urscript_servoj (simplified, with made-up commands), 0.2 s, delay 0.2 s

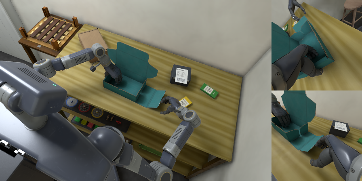R joints 74 51 -65 75 91 -75 -24, 500 -327 50, -9 53 -85, 95 31 9, 55, tips 15 11 124, 21 79 125, 4 82 125, -13 83 122, -27 85 109. L joints 20 65 -70 62 83 -77 -56, 540 39 22, 0 14 -99, 2 99 14, 52, tips 15 -13 124, 21 -79 126, 4 -80 126, -12 -80 121, -28 -82 109. Torso joints 546. Base. Camera -66 -345 1053, 50 18 -85, 43 -90 7
right: servoj([1.2962, 0.8825, -1.1316, 1.3051, 1.5914, -1.3063, -0.4128])
right: rq_move(110)
right: set_thumb([0.015, 0.011, 0.124])
right: set_index([0.021, 0.079, 0.125])
right: set_middle([0.004, 0.082, 0.125])
right: set_ring([-0.013, 0.083, 0.122])
right: set_little([-0.027, 0.085, 0.109])
left: servoj([0.3418, 1.1312, -1.2293, 1.0819, 1.4423, -1.3414, -0.9796])
left: rq_move(116)
left: set_thumb([0.015, -0.013, 0.124])
left: set_index([0.021, -0.079, 0.126])
left: set_middle([0.004, -0.080, 0.126])
left: set_ring([-0.012, -0.080, 0.121])
left: set_little([-0.028, -0.082, 0.109])
set_torso([0.546])
set_base([0.000, 0.000, 0.0000])

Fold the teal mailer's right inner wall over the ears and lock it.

right: servoj([1.2148, 0.8703, -1.0889, 1.1790, 1.7213, -1.3782, -0.6639])
right: rq_move(98)
right: set_index([0.026, 0.088, 0.126])
right: set_ring([-0.013, 0.082, 0.121])
left: servoj([0.3210, 1.1351, -1.2387, 1.0667, 1.4361, -1.3405, -0.9721])
left: rq_move(119)
left: set_thumb([0.015, -0.018, 0.125])
left: set_index([0.022, -0.087, 0.126])
left: set_middle([0.004, -0.082, 0.126])
set_torso([0.544])
set_base([0.000, 0.000, 0.0005])
